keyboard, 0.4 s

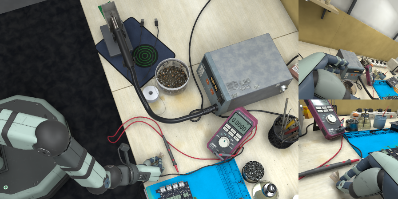R -4 1344 346, 30 71 64, 91 0 -42, 0, tips 14 32 105, 14 44 106, 6 36 60, -8 34 53. L -209 973 840, 25 23 -94, -95 -14 -29, 81, tips 13 10 103, 18 -89 104, 3 -89 105, -11 -90 102. Camera 1355, -2 92 39, 100 3 0

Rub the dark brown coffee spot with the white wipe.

R> a4 s1
